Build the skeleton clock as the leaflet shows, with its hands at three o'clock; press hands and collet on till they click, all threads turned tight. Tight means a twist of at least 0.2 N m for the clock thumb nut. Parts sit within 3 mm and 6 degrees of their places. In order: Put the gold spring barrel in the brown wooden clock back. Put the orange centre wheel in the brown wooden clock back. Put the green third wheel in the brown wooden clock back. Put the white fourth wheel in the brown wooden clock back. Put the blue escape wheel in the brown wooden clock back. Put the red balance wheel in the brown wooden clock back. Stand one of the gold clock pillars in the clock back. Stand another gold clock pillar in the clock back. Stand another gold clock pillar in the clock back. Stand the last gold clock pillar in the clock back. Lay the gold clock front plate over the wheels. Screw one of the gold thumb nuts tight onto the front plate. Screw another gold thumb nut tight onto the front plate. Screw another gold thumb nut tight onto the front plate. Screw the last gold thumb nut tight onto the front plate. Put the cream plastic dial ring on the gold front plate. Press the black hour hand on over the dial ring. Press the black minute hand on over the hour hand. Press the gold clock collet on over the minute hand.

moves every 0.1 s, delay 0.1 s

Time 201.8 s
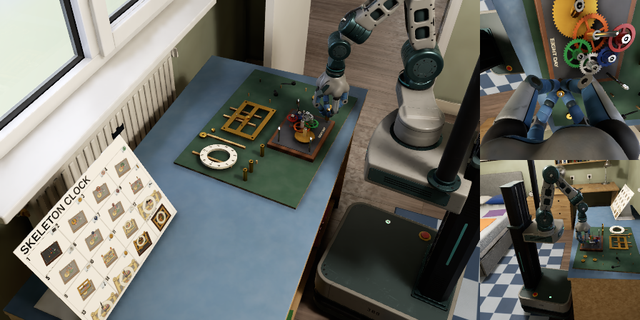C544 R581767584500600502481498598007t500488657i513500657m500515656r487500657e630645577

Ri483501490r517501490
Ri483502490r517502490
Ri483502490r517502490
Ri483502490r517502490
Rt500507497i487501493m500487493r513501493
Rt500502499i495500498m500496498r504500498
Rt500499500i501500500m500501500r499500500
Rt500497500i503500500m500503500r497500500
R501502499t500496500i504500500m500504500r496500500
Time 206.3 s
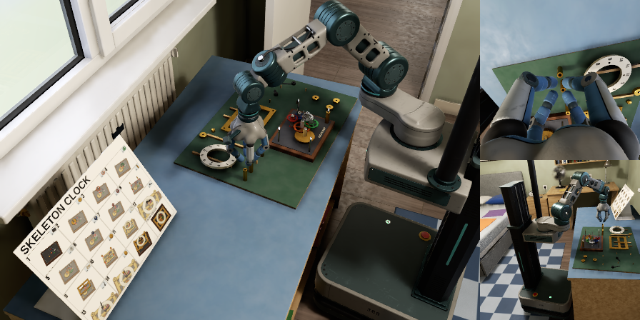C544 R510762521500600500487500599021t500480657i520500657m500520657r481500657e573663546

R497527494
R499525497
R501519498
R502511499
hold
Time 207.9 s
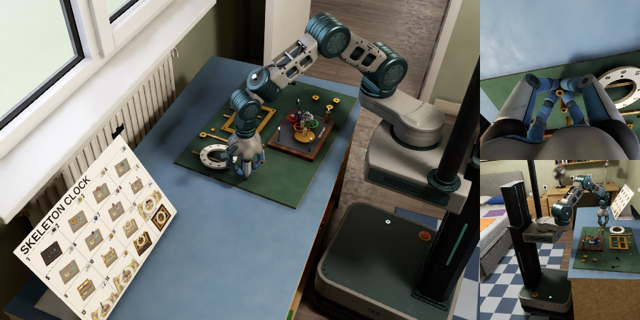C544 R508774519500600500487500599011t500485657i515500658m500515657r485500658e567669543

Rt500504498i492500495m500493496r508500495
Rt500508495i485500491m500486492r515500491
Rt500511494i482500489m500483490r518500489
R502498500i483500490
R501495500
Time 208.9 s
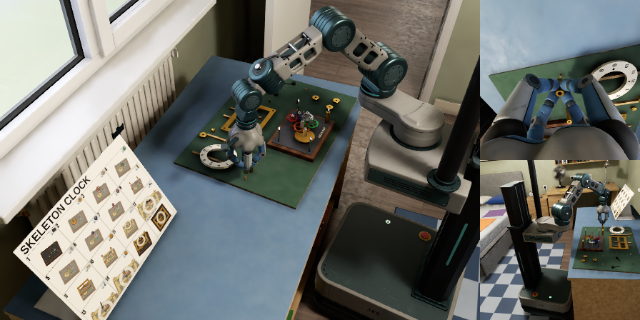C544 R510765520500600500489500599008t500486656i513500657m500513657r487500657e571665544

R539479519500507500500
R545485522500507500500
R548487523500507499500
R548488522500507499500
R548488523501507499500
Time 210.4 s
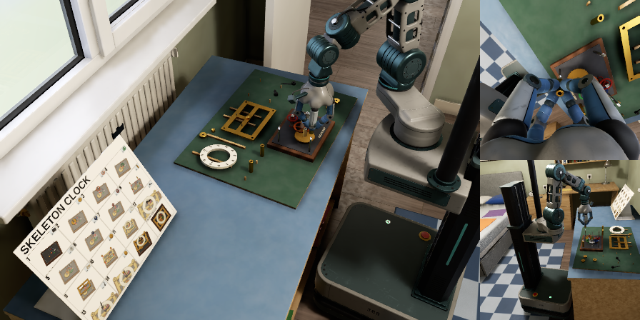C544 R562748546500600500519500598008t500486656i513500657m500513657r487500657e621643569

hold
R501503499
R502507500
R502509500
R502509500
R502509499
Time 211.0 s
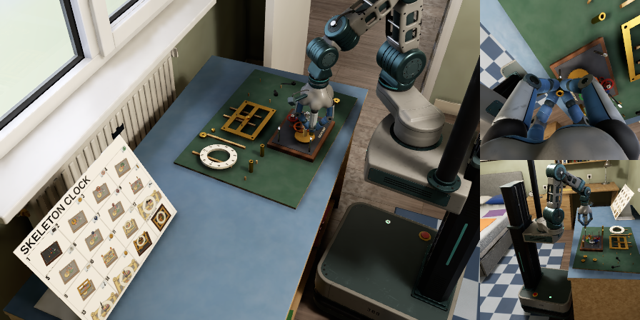C544 R562751547500600500519500598008t500486656i513500657m500513657r487500657e620643568

R502509499
R502513499
R501518499
R501523499e478510493
R502524499
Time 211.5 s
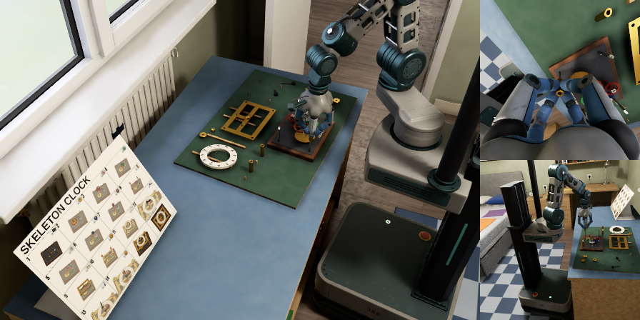C544 R562757547500600500519500598008t500486656i513500657m500513657r487500657e616644567

R503523499
R501522499
R501516499
R502510499
hold
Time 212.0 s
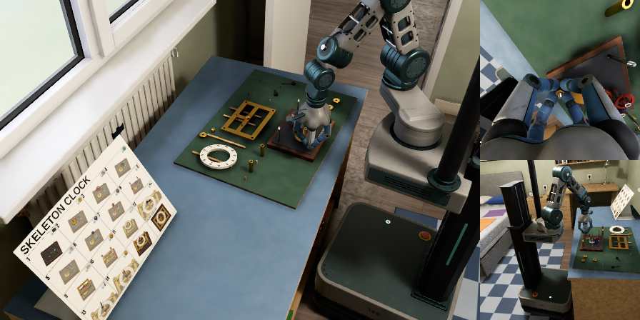C544 R562768547500600500519500598008t500486656i513500657m500513657r487500657e609648563

hold
Rt500506497i488500494m500488493r513500493
R501502499501500500500t500502499i496500498m500496498r504500498
Rt500499500i501500500m500501500r499500500
Rt500497500i503500500m500503500r497500500
Rt500497500i503500500m500503500r497500500
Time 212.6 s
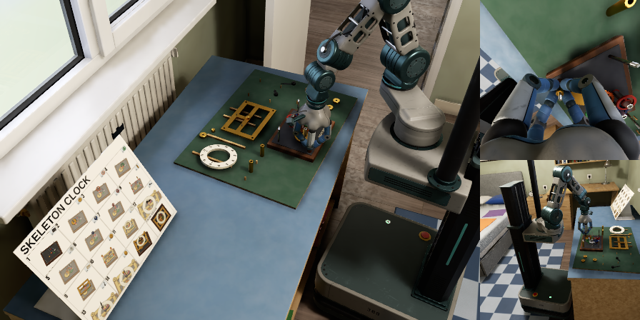C544 R562769547500600501519499598009t500485656i514500657m500514657r486500657e609648563

hold
hold
Rt500499500i503500500m500503500r497500500
R501499499t500498501
R501494499m500503500
R502488499t500498501m500502501
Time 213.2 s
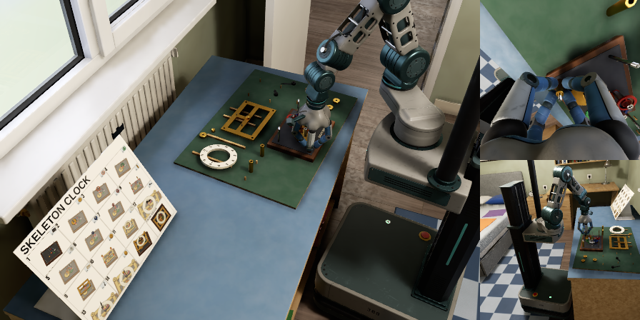C544 R562769547500600501519499598018t500481657i519500657m500518657r481500657e609648563

R502477499i501500501
R499469499
R487473495500498500500r499500500
R473484490500496500500
R462496485500495499500
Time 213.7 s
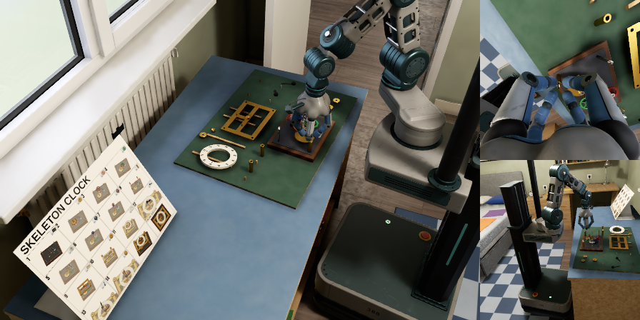C544 R558757546499600500517500599021t500480657i520500658m500520658r480500657e615645566

R457504484500495499500
R455507484500495500500
R455507484500494501500
R456507483500494501500
R456508484500495501500
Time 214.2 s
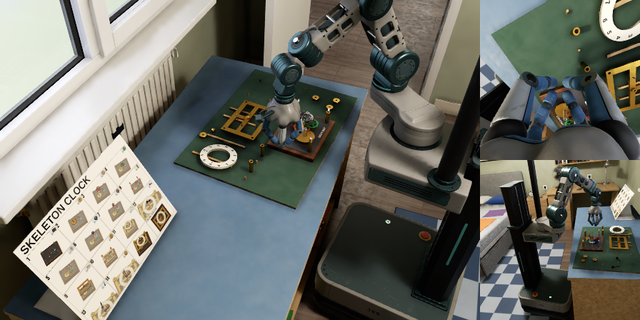C544 R535758537501600500507500600021t500480657i520500658m500520658r480500657e596651559

R459507485500496501500
R466506487500496501500
R476504491500497501500
R486502494500498501500
R495501497
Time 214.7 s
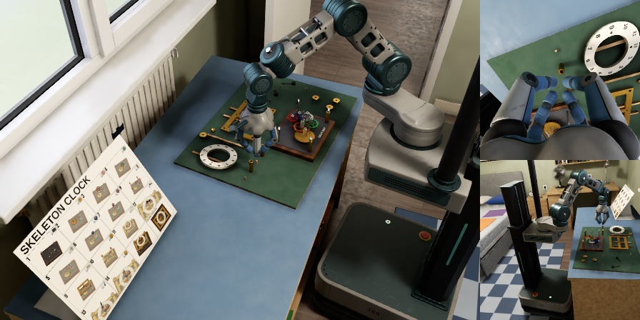C544 R517761531501600500500500600021t500480657i520500658m500520658r480500657e579658552

R500501499
hold
hold
R500504498t500498501i502500500m500502500r498500501
R498508496t500498501e487513500
R496515494t500498500e483518498
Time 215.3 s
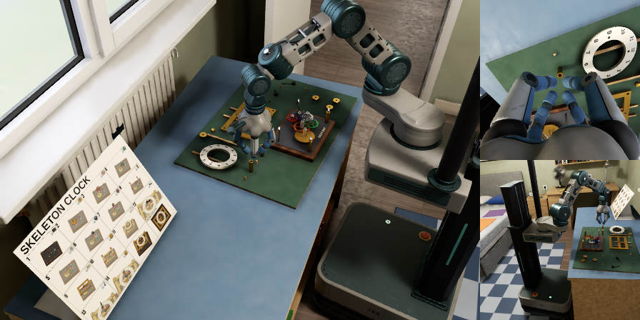C544 R515762530500600500500500600023t500479658i521500658m500521658r479500657e577659551

R495519494r499500500
R497522496
R499522498
R501518499
R501512499
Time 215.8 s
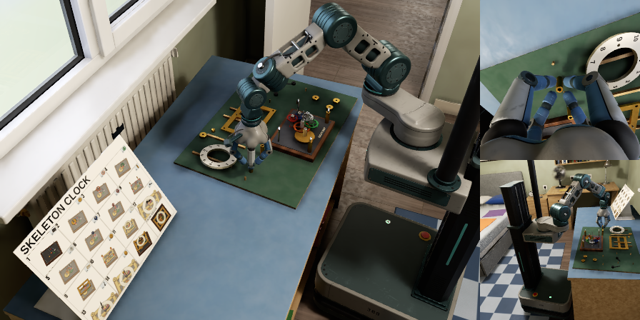C544 R513772528500600500500500600025t500478657i522500658m500522658r478500658e572665549

R502506499
hold
hold
hold
Rt500505500i494500500m500495500r505500500
hold
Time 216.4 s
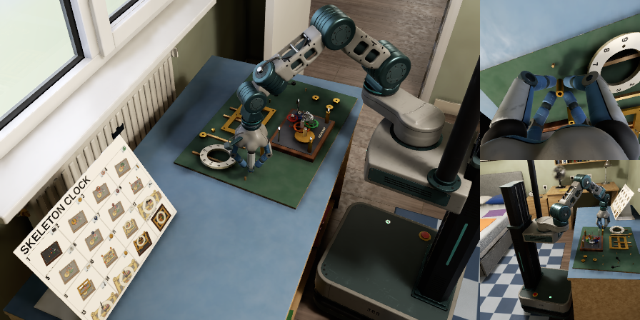C544 R513774528500600500500500600025t500478657i522500658m500522658r478500658e571666548

Rt500505500i494500500m500494500r505500500
Rt500505500i494500500m500494500r506500500
Rt500505500i494500500m500494500r505500500
Rt500505500i494500500m500494500r506500500
Rt500501500i497500499m500497499r502500499
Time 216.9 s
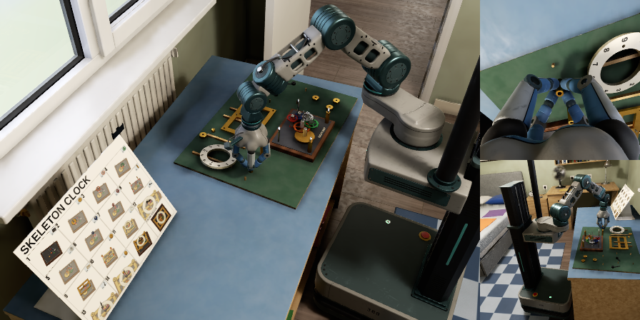C544 R513774528500600500500500600010t500485658i514500659m500515658r485500658e571666548

Rt500505497i491500495m500491495r509500495
Rt500509494i484500490m500484490r516500490
Rt500512493i481500488m500481488r519500488
R502498500r518500489
R501495500r518500490
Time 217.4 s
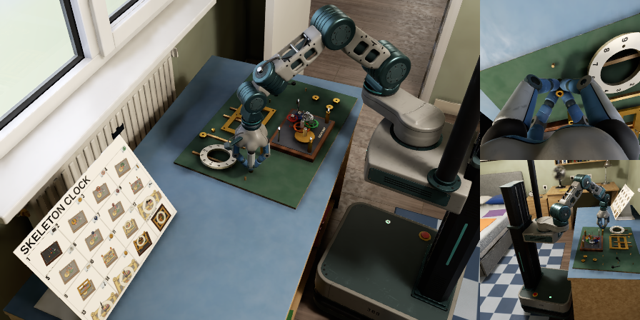C544 R513774528500600500500500600007t500487657i513500658m500513657r486500657e571666548

R501488499
R501480499
R507474505
R515470516
R523470527
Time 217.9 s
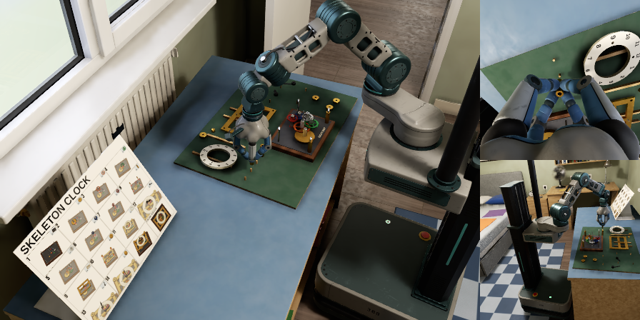C544 R514765530500600500499500600007t500487657i512500657m500513657r486500657e575662550

R528474535
R531478538
R532479539
R531479537
R529480534
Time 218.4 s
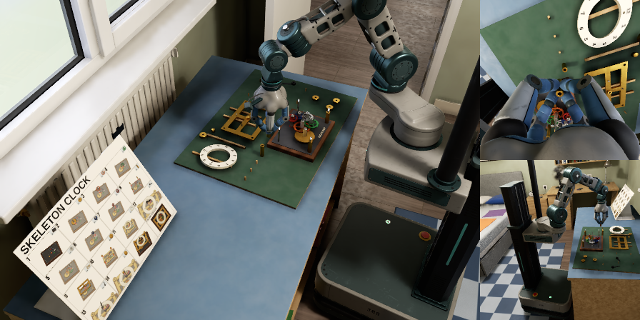C544 R529752549499600500500500600007t500487657i512500657m500513657r486500657e593652562

R523488526
R514499516
R506505507
hold
hold
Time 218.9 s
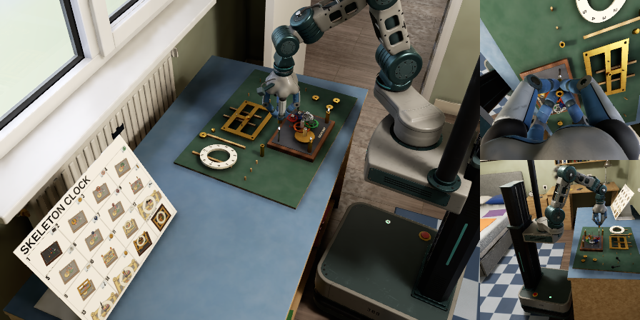C544 R537748559500600500499500600007t500487657i512500657m500513657r486500657e603648568

R502500499
hold
R502502499
R501505499
R501507499500500501500
R502508499
R502509499
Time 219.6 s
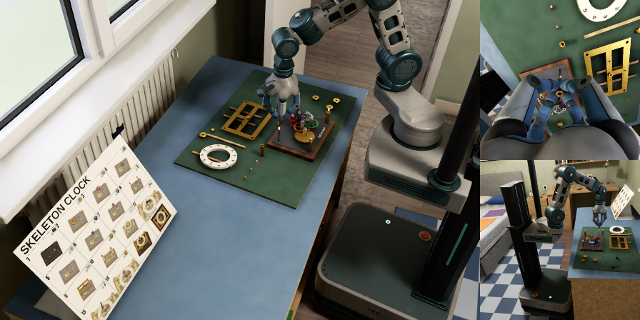C544 R537750559500600500499500600007t500487657i512500657m500513657r486500657e603648568

R502509499
R501511499e486511502
R501515499
R502520499
R501524499
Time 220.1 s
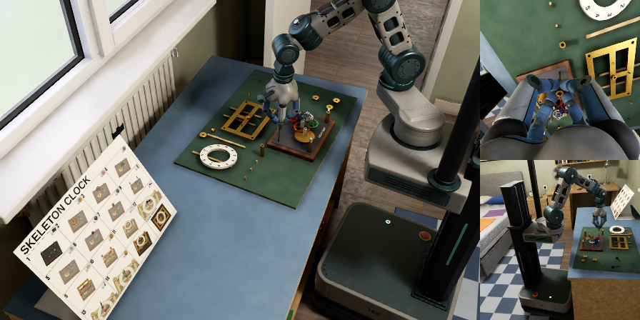C544 R537756559499600500500500600007t500487657i512500657m500513657r486500657e601650568

R501527499
R502523499
R502518499
R502513499
R502507499
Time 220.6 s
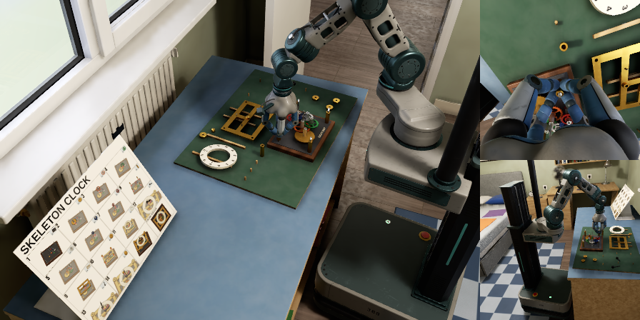C544 R537767559500600500500500600007t500487657i512500657m500513657r486500657e595654567

R501503499
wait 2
Rt500505497i491500495m500491495r509500495
Rt500501500i501500500m500499500r501500500
Rt500498500i502500500m500502500r498500500
Rt500496500i504500500m500504500r496500500
hold
Rt500497500r497500500
